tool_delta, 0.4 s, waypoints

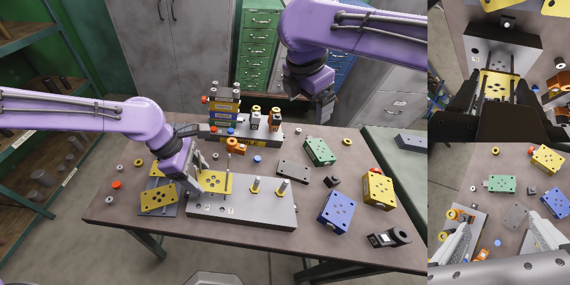R 234 270 366, 42 89 17, 36 0 -93, 94. L -35 407 244, 47 88 -6, 14 -1 99, 62. Base. Camera 515, 0 74 67, 100 0 0

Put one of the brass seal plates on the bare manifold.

R500500500 L523499541500500500490 B500500500
